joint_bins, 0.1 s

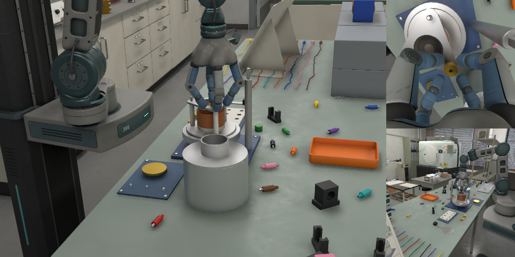R joints 60 -81 3 112 0 65 79, 447 -24 151, 0 0 -100, 54 -84 0, 38, tips 0 -28 158, 28 0 157, 0 28 158, -29 0 158. Torso joints 578. Base. Camera 904 -1099 567, -40 83 -39, 91 42 -4

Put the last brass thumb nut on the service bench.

125 131 127 130 129 128 172 61 128 128 128 128 128 128 128 128 128 128 128 128 128 128 128 128
